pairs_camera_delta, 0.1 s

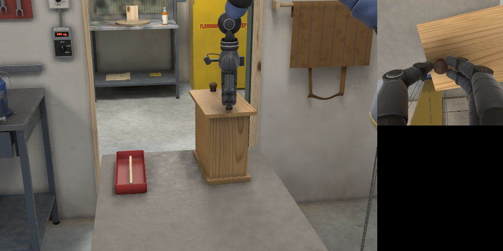R 138 -85 1670, 2 94 33, 8 -33 94, 24, tips 0 -25 177, 15 19 178, -15 24 178. Base. Camera 797, -1 -94 -34

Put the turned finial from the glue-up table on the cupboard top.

position x=+1 y=+0 z=-1 rotation rx=-0.6 ry=-21.7 rz=-7.5 grip=-1 thumb thumb_x=+0 thumb_y=+0 thumb_z=+0 index index_x=+0 index_y=-3 index_z=-1 middle middle_x=+0 middle_y=+0 middle_z=+0 | base forward=+0 left=+0 turn_left=+0.0
